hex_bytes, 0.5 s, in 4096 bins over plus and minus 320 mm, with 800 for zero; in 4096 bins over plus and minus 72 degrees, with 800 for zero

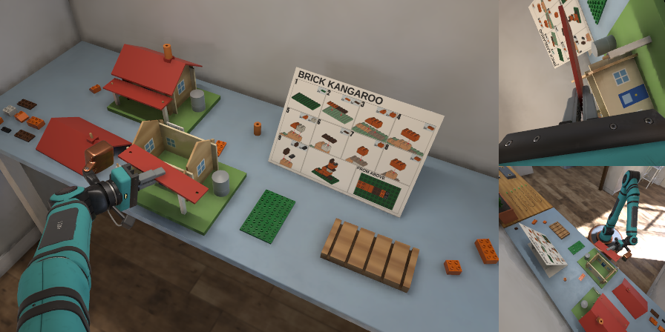R -229 809 712, 74 21 64, -23 97 -5, 5. Base. Camera 977, 0 74 68, 100 0 0

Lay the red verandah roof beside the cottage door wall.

6F79197BF8CD7E5796FFF800800800
